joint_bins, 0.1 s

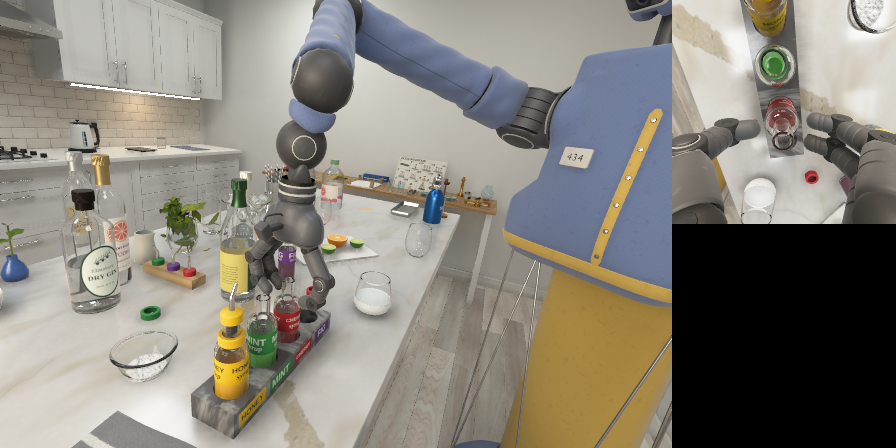R joints 114 26 -125 104 -63 13 -133, 772 -138 118, 2 -4 -100, 46 -89 4, 54, tips 0 -40 163, 15 36 163, -15 36 163. Torso joints 777. Base. Camera 967 364 423, -46 -84 -29, -88 46 9

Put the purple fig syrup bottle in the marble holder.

131 134 130 135 125 129 138 89 128 128 128 128 128 128 128 128 128 128 128 128 128
